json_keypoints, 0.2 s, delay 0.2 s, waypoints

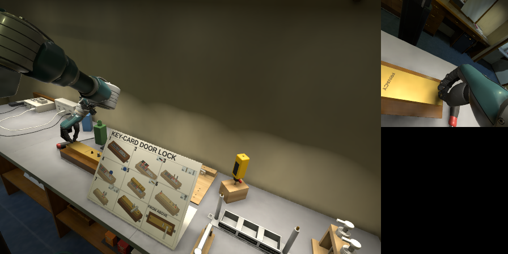R 363 168 91, -4 -1 -100, -94 33 3, 0, tips 15 39 124, 24 53 126, 6 55 125, -10 41 60, -21 41 54. Base. Camera -179 -702 637, 84 33 -42, 41 -91 11
{"arm": {"points": [367.3, 169.1, 211.2, 372.4, 164.3, 91.0, 353.5, 170.9, 91.6], "thumb": [15.0, 39.3, 124.3], "index": [24.2, 52.9, 125.5], "middle": [6.3, 54.9, 125.0], "ring": [-9.7, 41.2, 60.2], "little": [-21.1, 40.8, 54.5]}, "base": [0.0, 0.0, 0.000]}

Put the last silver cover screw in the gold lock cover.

{"arm": {"points": [367.2, 168.7, 208.8, 372.3, 163.9, 88.6, 353.4, 170.4, 89.2], "thumb": [14.4, 42.4, 123.0], "index": [23.6, 50.3, 124.1], "middle": [6.2, 53.4, 124.3], "ring": [-9.9, 40.5, 59.3], "little": [-21.2, 40.1, 54.3]}, "base": [0.2, -0.3, 0.000]}
